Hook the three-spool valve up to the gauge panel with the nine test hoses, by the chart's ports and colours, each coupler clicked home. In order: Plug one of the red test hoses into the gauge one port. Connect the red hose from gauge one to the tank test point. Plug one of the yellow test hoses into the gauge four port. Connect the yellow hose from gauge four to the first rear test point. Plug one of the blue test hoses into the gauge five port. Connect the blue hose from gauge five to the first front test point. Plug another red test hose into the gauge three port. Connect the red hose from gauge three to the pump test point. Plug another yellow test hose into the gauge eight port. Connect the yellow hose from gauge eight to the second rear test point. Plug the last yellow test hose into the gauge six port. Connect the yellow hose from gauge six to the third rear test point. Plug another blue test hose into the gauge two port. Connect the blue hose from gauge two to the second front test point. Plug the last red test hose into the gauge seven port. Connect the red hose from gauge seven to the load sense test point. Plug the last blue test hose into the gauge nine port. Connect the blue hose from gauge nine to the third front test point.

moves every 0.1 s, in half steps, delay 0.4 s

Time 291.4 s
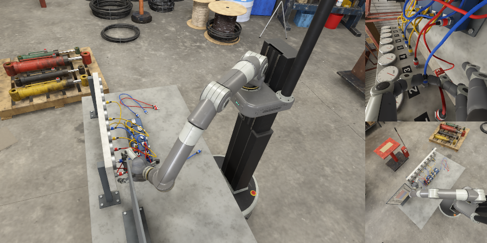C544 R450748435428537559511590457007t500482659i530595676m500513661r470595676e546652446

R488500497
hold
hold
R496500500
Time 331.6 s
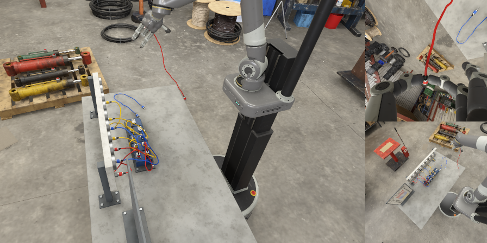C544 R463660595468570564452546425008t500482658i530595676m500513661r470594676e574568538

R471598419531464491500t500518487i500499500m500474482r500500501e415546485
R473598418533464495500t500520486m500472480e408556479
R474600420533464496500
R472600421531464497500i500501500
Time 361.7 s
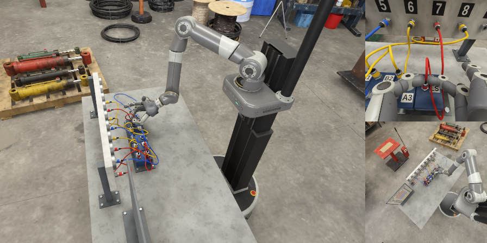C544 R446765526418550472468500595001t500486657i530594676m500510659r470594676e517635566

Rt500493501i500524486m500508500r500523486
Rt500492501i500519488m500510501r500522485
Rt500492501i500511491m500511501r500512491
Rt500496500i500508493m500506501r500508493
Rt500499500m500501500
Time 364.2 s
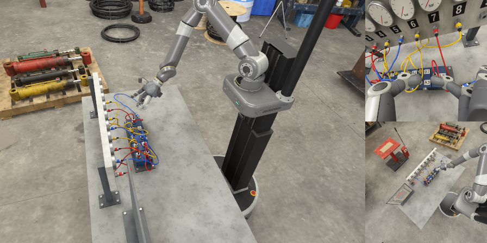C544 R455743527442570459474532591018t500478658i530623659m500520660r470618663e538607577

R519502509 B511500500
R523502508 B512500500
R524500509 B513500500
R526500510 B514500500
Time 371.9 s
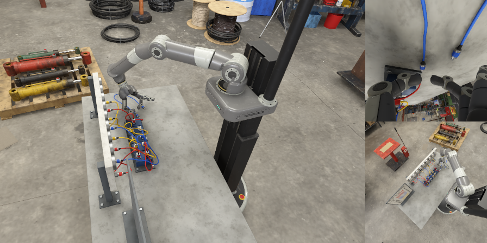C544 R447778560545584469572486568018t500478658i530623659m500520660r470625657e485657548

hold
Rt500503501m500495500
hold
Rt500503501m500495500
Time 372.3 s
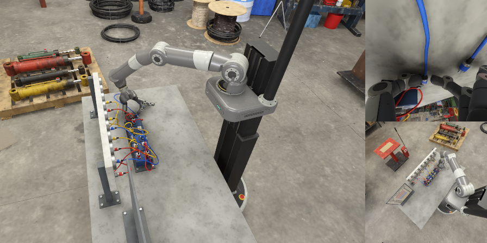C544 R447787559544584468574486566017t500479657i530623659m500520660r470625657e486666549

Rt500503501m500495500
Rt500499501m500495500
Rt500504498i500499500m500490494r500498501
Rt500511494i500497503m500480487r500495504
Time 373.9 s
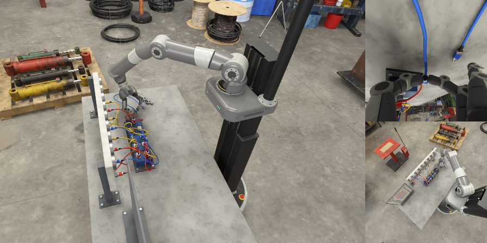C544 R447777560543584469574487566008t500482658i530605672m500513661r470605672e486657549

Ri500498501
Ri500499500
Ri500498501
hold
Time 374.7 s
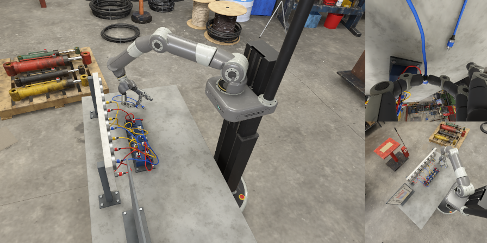C544 R447767560544584468574486566008t500482658i530603673m500513661r470599675e486647548

R490402502507524501500r500497501e523418499
R483430505514550503500t500512492i500497501m500482489e524428500
R475462509517570504500t500514491i500497501m500479487
R468482512514576503500t500516490m500477485
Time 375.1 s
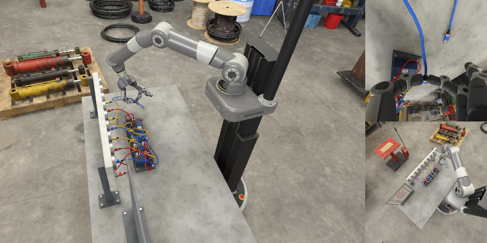C544 R447756560543584468575486565008t500482658i530600674m500513661r470598675e487640547

R465494511510576502500t500518488m500474482
R465498511507576501500t500519487m500472480
R465498511503578501500
R465498511498578501500e516480513
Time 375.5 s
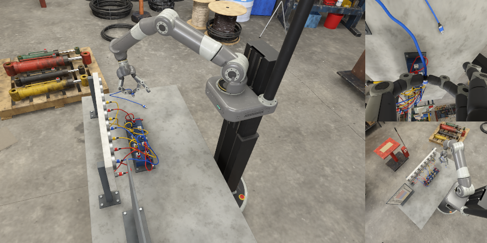C544 R442742561527589463595483527008t500482658i530596676m500513661r470595676e492624547

R465498511494576501500e515482515
R465498511491576500500e515484513
R466500508486576497500
R465502504480574500500
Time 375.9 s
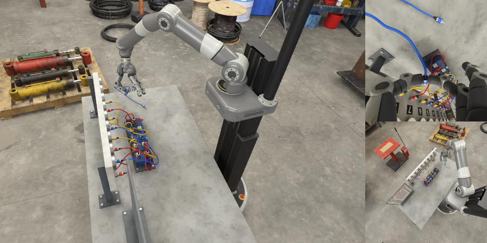C544 R433742563502591458593483468008t500482658i530595676m500513661r470595676e495619547

R463510501478568501500
R458520490480558498500
R462526482485538500500
R470520482494516501500
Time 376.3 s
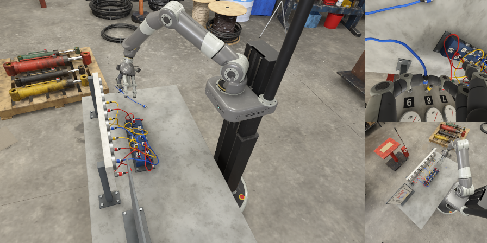C544 R425742565478587456560476424008t500482658i530595676m500513661r470595676e498616551

R482512488
R490506491t500518487i500499500m500474482r500499500
R496504495t500515490i500496502m500478487r500496501
R499502498501500502500t500512492i500494503m500483491r500494502
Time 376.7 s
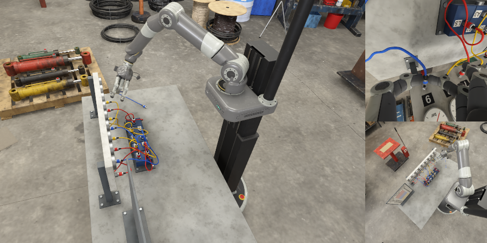C544 R416746563463582456529465411008t500482658i530595676m500513661r470595676e498618553

R499500498t500510493i500496502m500487493r500497501
Ri500500499r500501500
Ri500503499r500503499
hold
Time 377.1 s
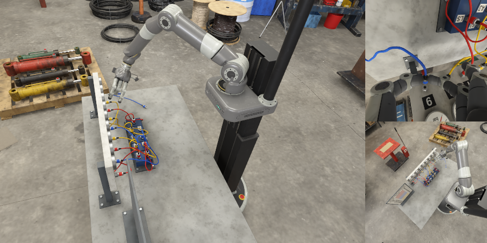C544 R414748562462582456528465411008t500482658i530593677m500513661r470592677e496620552

hold
R494498501501494506500i500501499r500502499
R484498498502490510500
R481498497t500511493i500501499m500485492
R485500496501498502500t500510493m500486492
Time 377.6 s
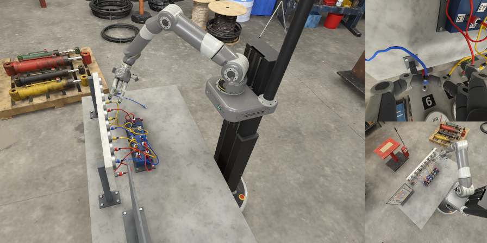C544 R414748561462581456528465411008t500482658i530593677m500513661r470592677e496620552

R489500494m500487493
R489498496
R490498498
R492500497
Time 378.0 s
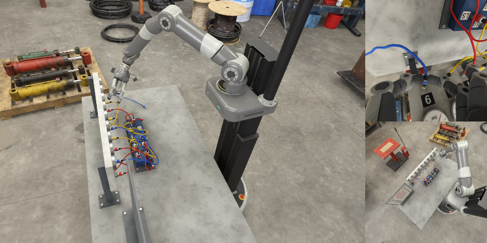C544 R411747561460580455534468412008t500482658i530593676m500513661r470594676e496621553

R494500496
R495500498
R493500499
R492498497
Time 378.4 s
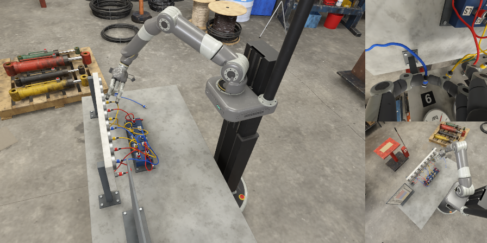C544 R409747560460580455534468412008t500482658i530594676m500513661r470594676e495623552

R489498496t500510493i500501500m500485491
R489500496t500512492m500482489
Rt500514491m500479486
Rt500515490m500476484
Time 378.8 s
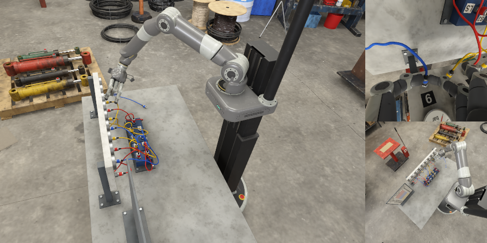C544 R407747560460580455534468412008t500483658i530594676m500514661r470594676e495623552

Rt500517489m500473482
Rt500519487m500471479
Rt500514491m500477485
R499500498t500505497m500491496
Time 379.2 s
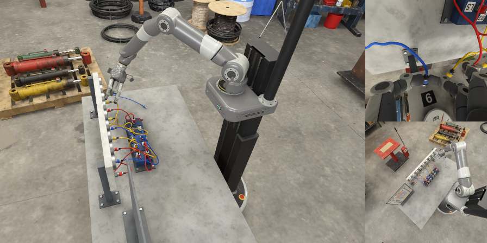C544 R406747560460580455534468412008t500483657i530595676m500514661r470594676e494624552

R502500499t500499500m500501500
Rt500498500m500502500
R504502500t500497500m500504500
R507506497498504496500t500497500m500503500
R507512495499506492500t500498500i500505497m500503500r500506498
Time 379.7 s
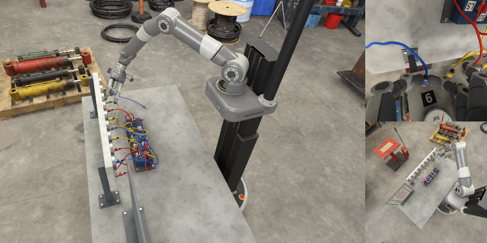C544 R406747559460580455534468412008t500483657i530595676m500514661r470594676e494624552

R502510495t500501500i500516491m500501499r500515492
Rt500501500i500519489r500517491
R502498499499500498500i500520488r500516490
R502498499i500518487m500495499r500519486
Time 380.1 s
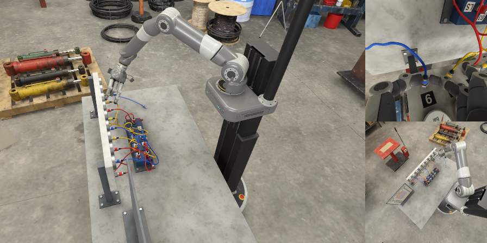C544 R407748559460580455533467412013t500480657i530595676m500517661r470594676e494624551

hold
Ri500506495m500495500
Rm500495500
Rm500495500
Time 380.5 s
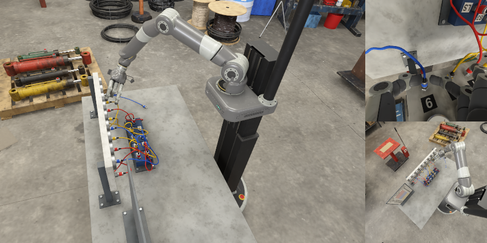C544 R408749559462581456530466411014t500480657i530613666m500517660r470611668e494624551

Rm500495500
Rt500504498i500499500m500495497r500499501
Rt500510495i500496503m500487491r500495504
Rt500514492i500493506m500480485r500493506
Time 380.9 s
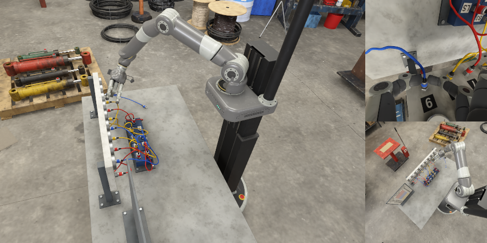C544 R408749559462581455530465411009t500480658i530625657m500512660r470624657e494624551

Rt500514492i500492506r500492506
Rt500514493i500492506m500479486r500492506
R495496498t500515493i500492506r500492506
R490496498t500515492i500492505m500478485r500492505
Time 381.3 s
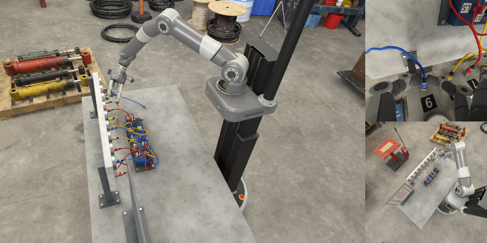C544 R408749559462581456530465411006t500480658i530623658m500510660r470623658e494624551

R485496496t500516491i500492505m500475483r500492505
R482496495t500518490i500492505m500472480r500492505
R480496494t500518489i500492505r500492505
R477494492i500492505r500492504
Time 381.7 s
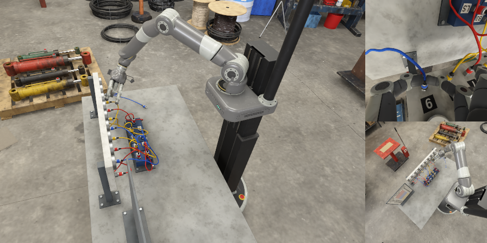C544 R408749558463581455530465411001t500484657i530614665m500508659r470614665e493625550

R476494491i500491504r500492504
R476494491i500494503r500493504
Ri500495502r500495503
hold
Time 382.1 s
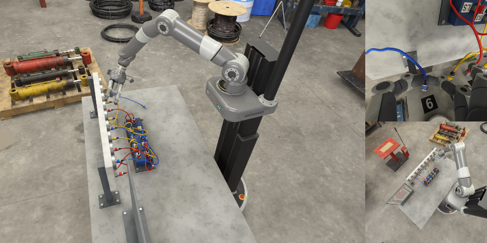C544 R407750559463582455530465411001t500485657i530605671m500509659r470604671e493626550

R482494493
hold
R482494495
R488494497
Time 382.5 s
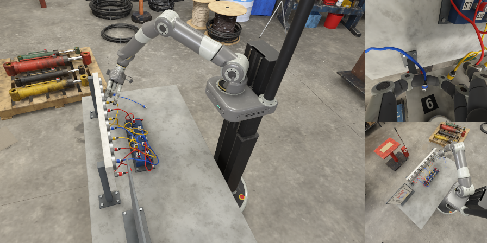C544 R406750558463581455530465411000t500485657i530596676m500509659r470596676e493626550

R495494498
R500494500
R505494502
R505494502
Rt500518489m500471479
hold
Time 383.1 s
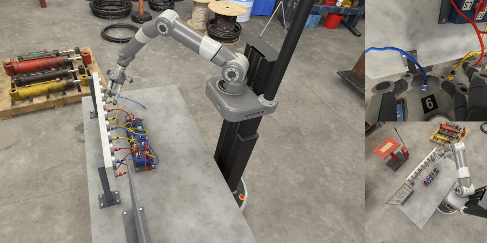C544 R406750558463581455530465411000t500485657i530595676m500508659r470595676e493626550

hold
Rt500517490i500503499m500475481r500503499
R505496502t500508495i500514493m500488491r500514492
Rt500498499i500522488m500505498r500517491
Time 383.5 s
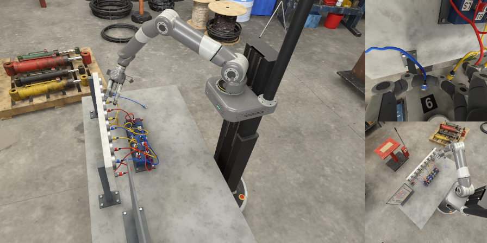C544 R407749558463581455530465411000t500485657i530595676m500508660r470595676e493625550

Rt500494501i500521487m500512500r500526482
Rt500494501i500515489m500512500r500518487
Rt500494500i500509492m500510501r500512490
Rt500498500i500505495m500503501
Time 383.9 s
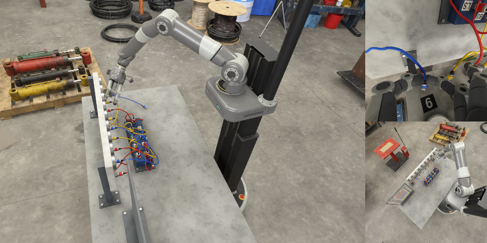C544 R407749558463581455530465411001t500484658i530602673m500508660r470602673e493625550

hold
R507488506i500508493m500499500
R517466519e518470512
R541456534499508498500i500505496
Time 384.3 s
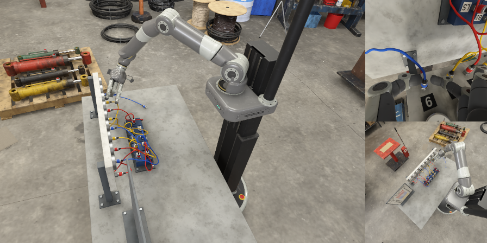C544 R407749559462581455530465411019t500478658i530619662m500520660r470623658e493624550

R573460547495520493500i500502498
R581474541491538489500
R563488529490558487500
R543498514494568485500
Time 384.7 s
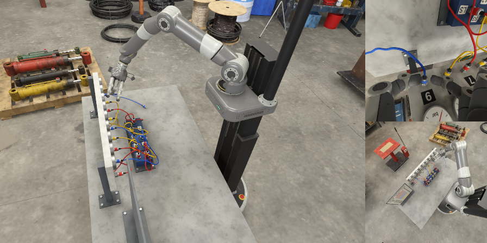C544 R410744561462581456530466411018t500478658i530624657m500520660r470624657e495621551

R532500508496568486500
R527500506499566487500
R525500507500564489500
R522500506502562488500
